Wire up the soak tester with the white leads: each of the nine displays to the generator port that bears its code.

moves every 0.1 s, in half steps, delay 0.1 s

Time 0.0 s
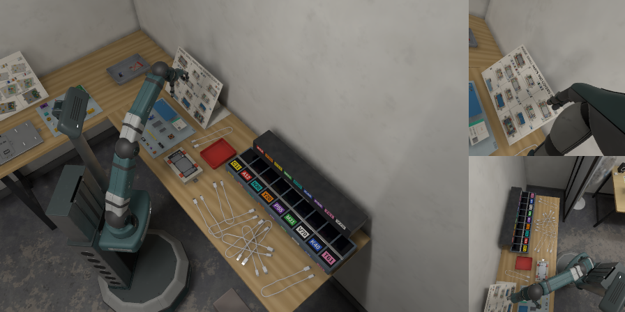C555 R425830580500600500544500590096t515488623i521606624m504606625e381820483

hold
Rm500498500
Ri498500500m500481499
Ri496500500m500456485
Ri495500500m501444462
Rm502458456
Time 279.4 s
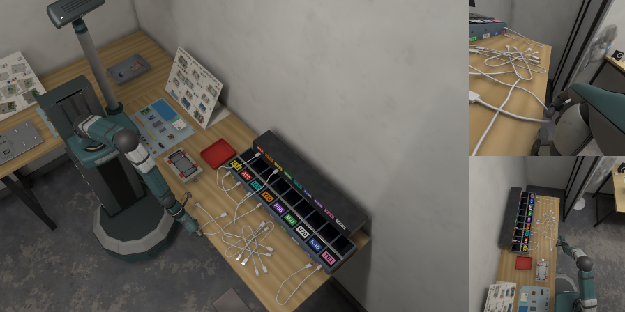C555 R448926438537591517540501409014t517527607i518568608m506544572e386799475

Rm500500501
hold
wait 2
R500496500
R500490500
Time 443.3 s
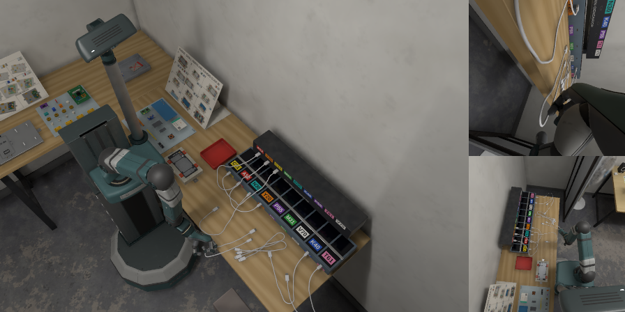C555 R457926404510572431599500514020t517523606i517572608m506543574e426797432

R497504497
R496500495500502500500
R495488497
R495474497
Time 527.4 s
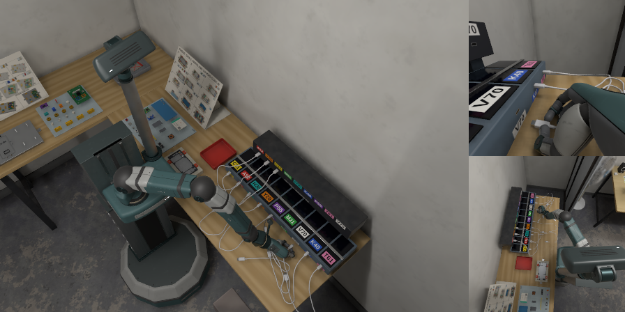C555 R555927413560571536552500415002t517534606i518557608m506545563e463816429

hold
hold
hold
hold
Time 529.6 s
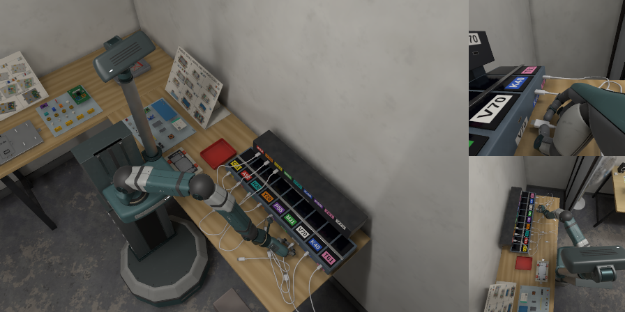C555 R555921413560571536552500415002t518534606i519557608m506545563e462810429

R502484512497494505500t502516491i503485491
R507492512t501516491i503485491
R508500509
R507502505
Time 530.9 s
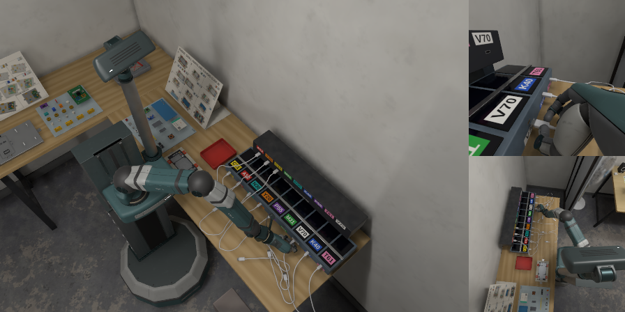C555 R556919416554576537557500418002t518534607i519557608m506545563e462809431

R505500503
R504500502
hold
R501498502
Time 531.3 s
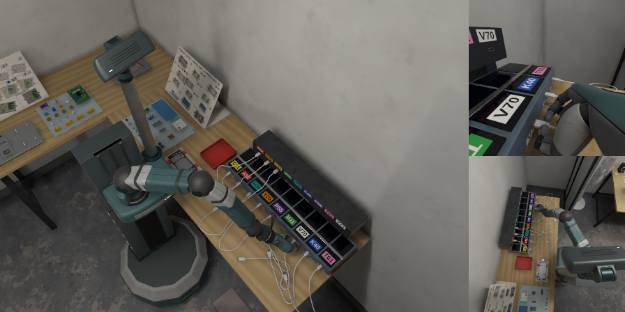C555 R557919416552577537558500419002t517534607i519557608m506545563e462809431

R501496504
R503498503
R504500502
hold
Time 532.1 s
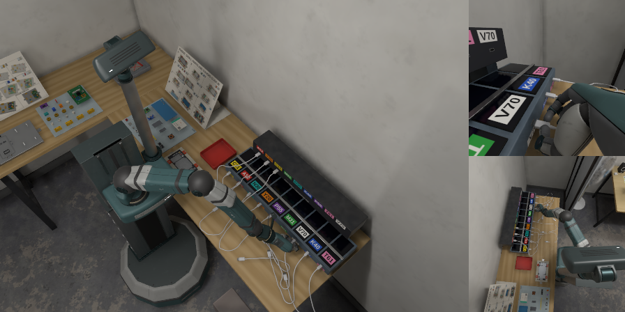C555 R557919416552577537558500419001t516534607i519557608m506545563e462809431

R508498504507504505500
R508498504
R508498504
R505500503500500500500
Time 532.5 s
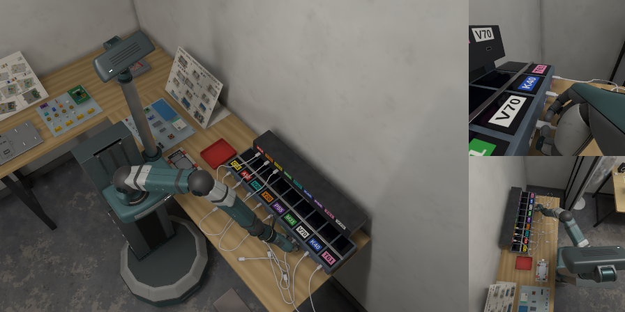C555 R558919417550577539556505418001t515535606i519557609m506545563e462809432

hold
hold
hold
R504498502500500500500
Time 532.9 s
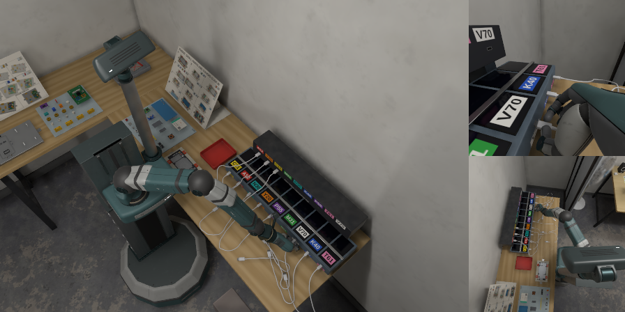C555 R558919417550577539556505418001t515535606i519557609m506545563e462809432

R508498504t507519488
R509498505
R508498506
hold
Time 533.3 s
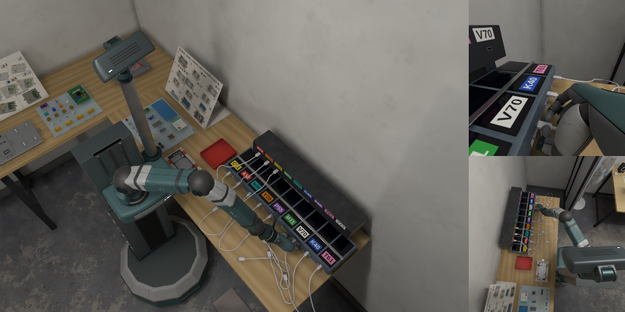C555 R558919417550577539556505418001t515535606i519557609m506545563e462809432

hold
R507500502
hold
hold
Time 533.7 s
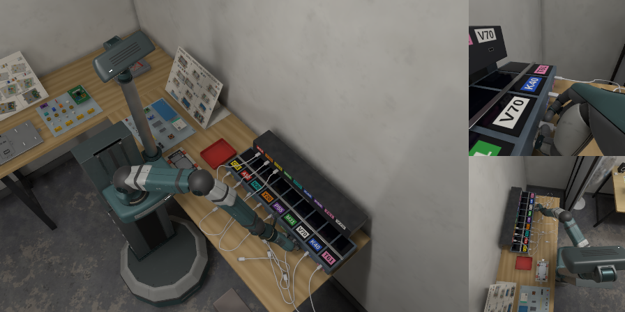C555 R559919418550577539557505418001t517535606i519557609m506545563e462809432

R504500502500500500500
hold
hold
hold
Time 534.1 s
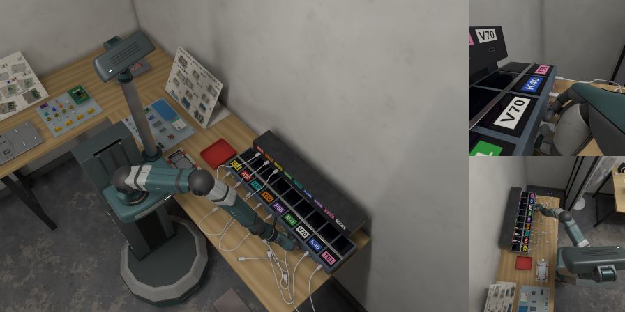C555 R559919418550577540557505418001t517535606i519557609m506545563e462809432

R500500500
hold
hold
hold
R500500500
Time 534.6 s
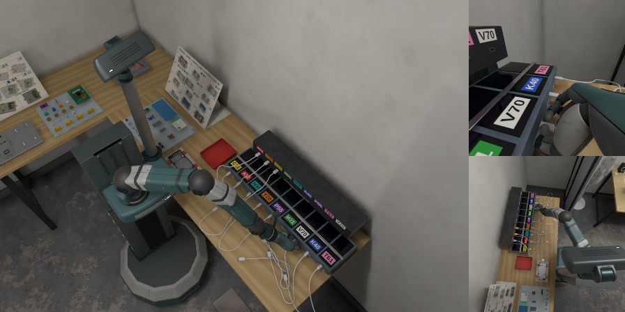C555 R559919418550577539557505418001t518534606i519557609m506545563e462809432

hold
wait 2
Rt503514493i503486491
Rt501504498i501496498
Rt500499500i500501500
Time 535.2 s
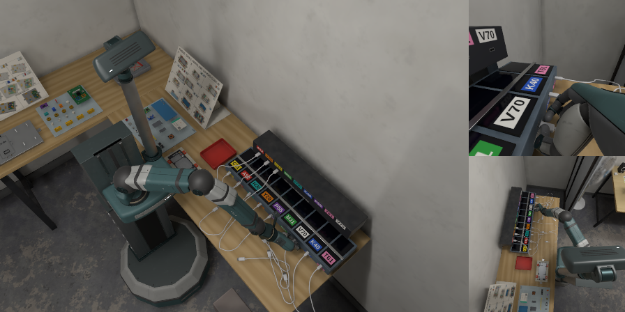C555 R559919418550577539557505418001t517534607i518557609m506545563e462809432

Rt500496501i500504500
Rt500494502i500507500m500500501
Rt500495501i499508500m500499505
Rt500498499i499505499m500499506
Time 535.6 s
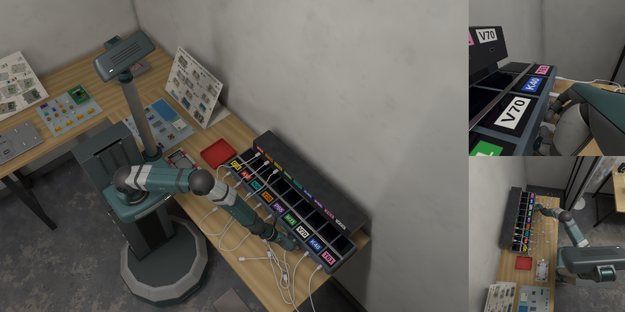C555 R559919418550577539557505418007t517531607i518560609m506545563e462809432

Ri499502499m500500506
Ri500500499m500500506
R497502497m500500505
R492506494m500500504
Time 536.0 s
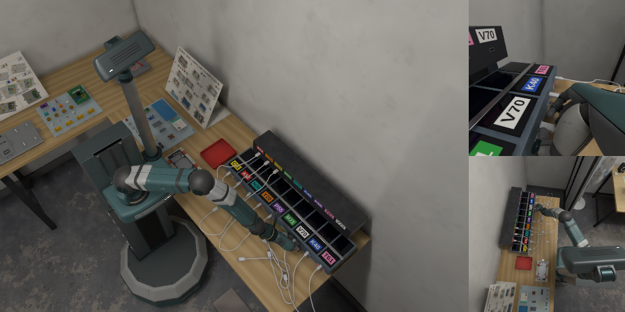C555 R559919418550577539557505418011t518529607i518565608m506544570e462809432

R487508490500502500500
R484510487
R487508490500502500500
R489506493
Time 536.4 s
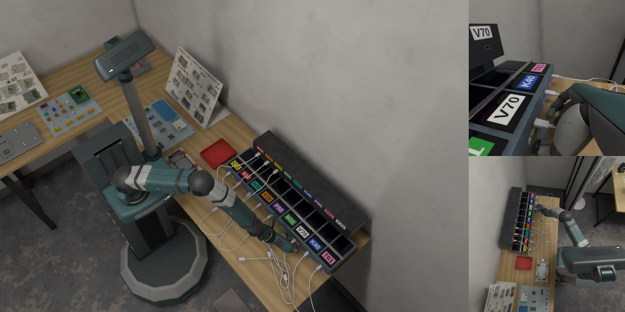C555 R557920416551577539556505417010t518529606i518565608m506544574e462809431

hold
R496500498
hold
R500500500
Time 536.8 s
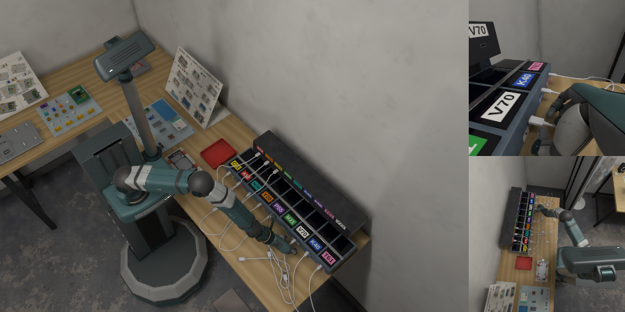C555 R556921415551577538555505417010t518529606i518565608m506544574e462809431

hold
hold
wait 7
R499498498t500505500i500495500
R500496497
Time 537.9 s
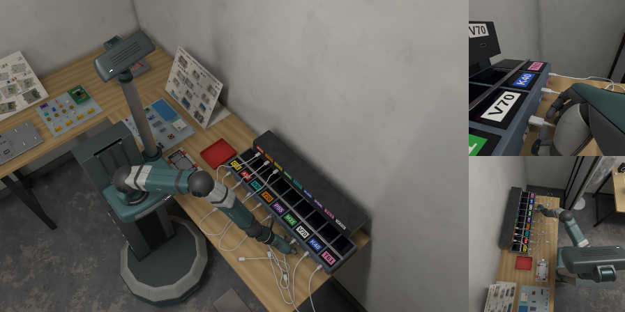C555 R556921415551577538555505417010t518529606i518565608m506544574e462809431

R500496497i500495500
Rt500502500i501495500
Ri501495500
Rt500502500i501495500
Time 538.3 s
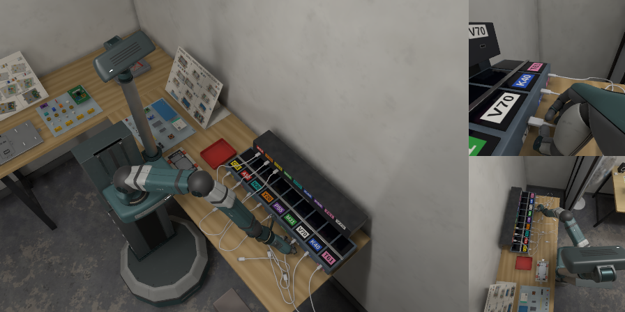C555 R556920415551577538555505417002t518534607i518558608m506544574e461809431

Rt500503500i500495500
Rt500499499i500499499
Rt501506496i501493496m500500499
Rt502513492i503487491m500500497
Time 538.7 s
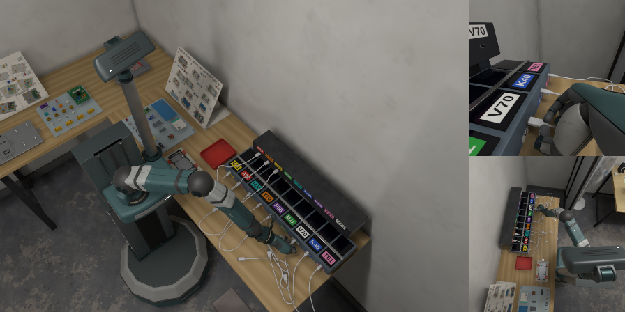C555 R556920415551577538555505417001t517534607i519556608m506544574e461809431

Rt503519489i504483488
Rm500500497
Rt503520488i504482487m500500497
Rm500500497
Rm500500497
Rt503519488m500500497
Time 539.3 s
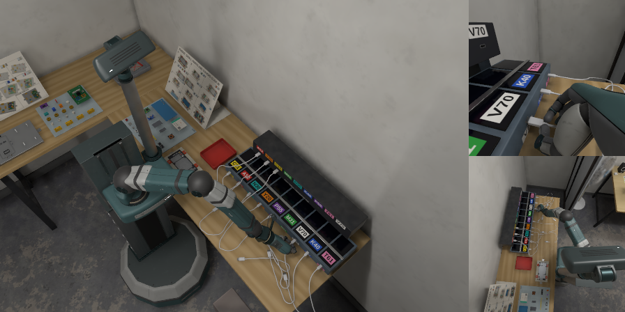C555 R556920415551577538555505417000t517535607i519556608m507544569e461809431

hold
Rm500500497
hold
R504498502
R507498505i504481487m500501498
R509498508
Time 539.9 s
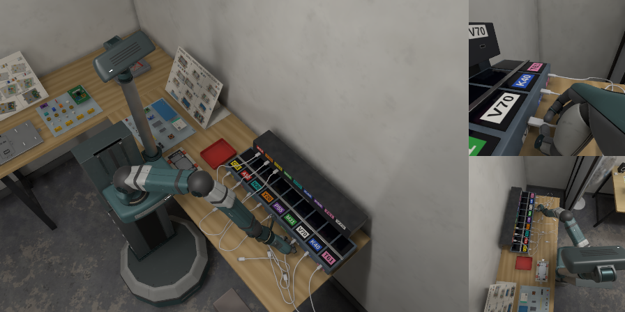C555 R556920415551577538555505417000t517535607i519556608m507544564e461809431

R510498510
R512498511500498500500
R513498513
hold
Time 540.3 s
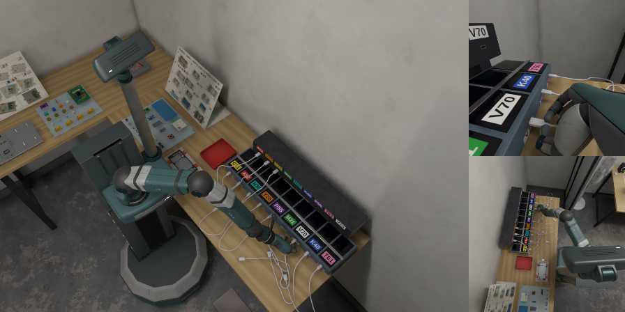C555 R556920415551577539555506417001t516535606i518557609m507545563e462809431

hold
hold
R505500503t503515491i503484489
R503500500t501506497i501493497
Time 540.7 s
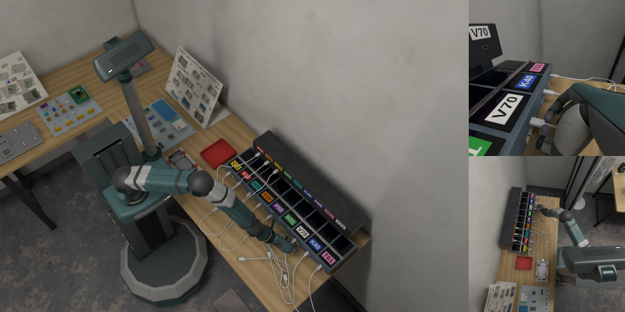C555 R557920416551577539555506417001t516535606i518557609m507545563e462809431

R502500499t500499500i500501500
R499500498500500500500t499497501i499503500
Rt500494501i499505500
R499502498500500500500t501492501i499509499m500499505
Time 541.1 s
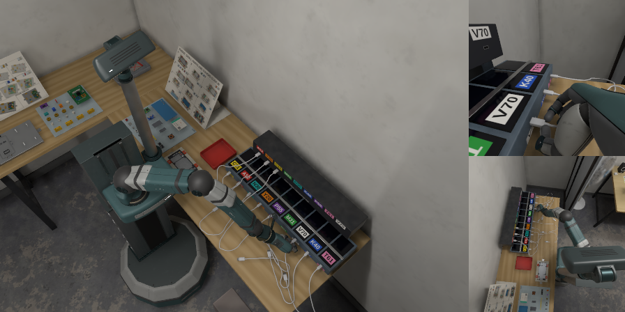C555 R557920416551577539555505417003t516534607i518558609m507545563e462808431

R499500496t501497500i499507499m500498507
Ri500503499m500498508
Rt501501499m500500506
Rm500501504
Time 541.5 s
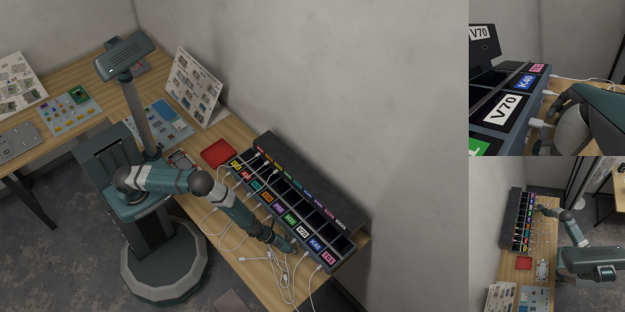C555 R556920416551577539555505417010t516529607i517565608m507543570e462809431

R498500501t501497500i500502500
R498498501t500497500m500500502
R497492500
R493484498498500501500
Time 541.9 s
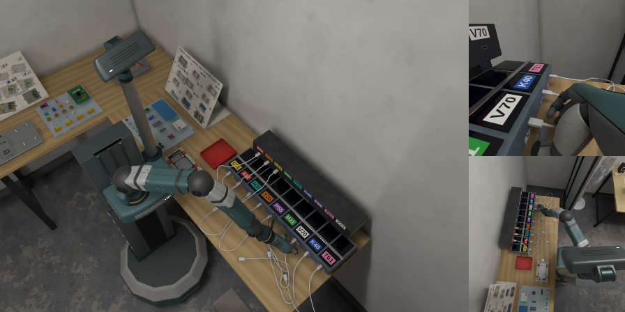C555 R556919416551577539555505417013t517527606i518567608m507543574e461808431

R487478497497498503500
R477478503489490506500
R467480514482482510500
R456488525474472516500
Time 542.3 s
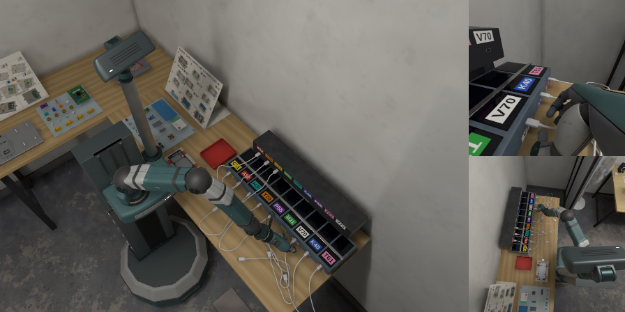C555 R552916416547580537559503419014t517526606i518567608m507543574e460804431

R447496536468462521500
R441504545462452523500
R440508549459446526500
R440512549459444526500
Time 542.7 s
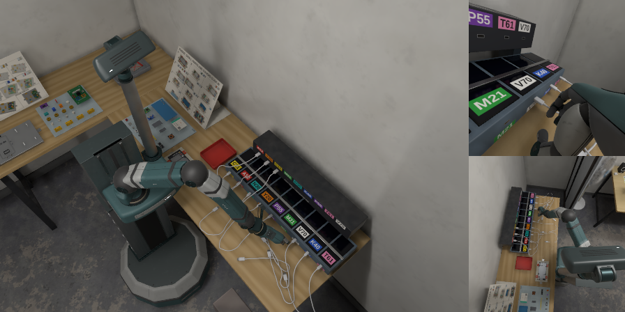C555 R540916423525593526580495440014t517526606i518567608m507543574e457795434

R442514550462446523500
R450514543470452520500
R459512536476460515500
R472508523483472511500
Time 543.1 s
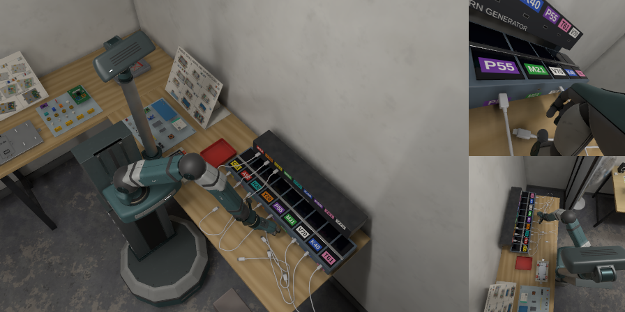C555 R528919431505600506596497473014t517526606i518567608m507543574e455791438

R483506517491482508500
R492504509495492504500
hold
hold
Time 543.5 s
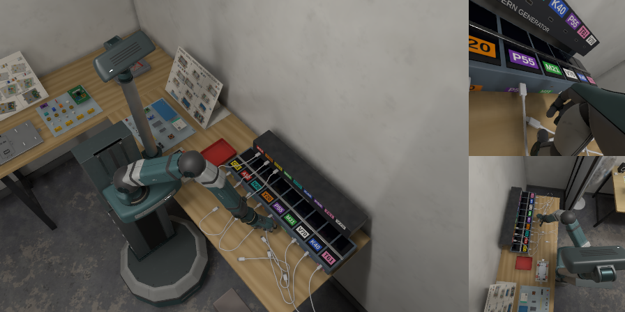C555 R525920433500600500599500485014t517526606i518567608m507543574e455789440

R503506500i500499500
R507512502t500503499i500497499m500500499
R508522504t500501500i500499500m499500500
R507526502500500500500t500504499i500497499m500500499
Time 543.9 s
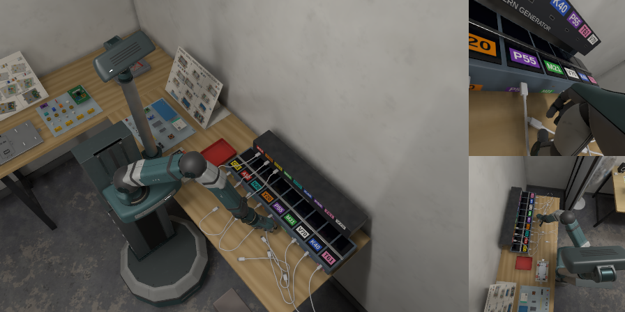C555 R526922434500600500599500485012t517527606i517566608m507543574e456791440

R504526502t500499500i500499500m500500501
R503522500500500500500t501500500i500501500
R500516500i500501500
R499510498
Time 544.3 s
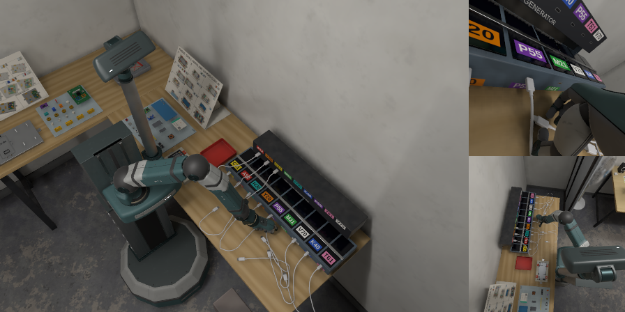C555 R527927434500600500599500485011t517528606i518565608m506543575e458795440

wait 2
R500500500
hold
Rt499505500i500496500
hold
Rt500504500i501496500
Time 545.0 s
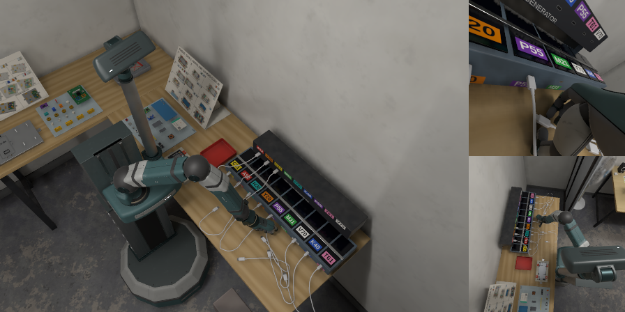C555 R527927434500600500599500485010t518529606i518565607m506543575e459796440

Rt500502500i500496500
Ri500496500
Rt500502500i500496500
Rt501500500i500500501
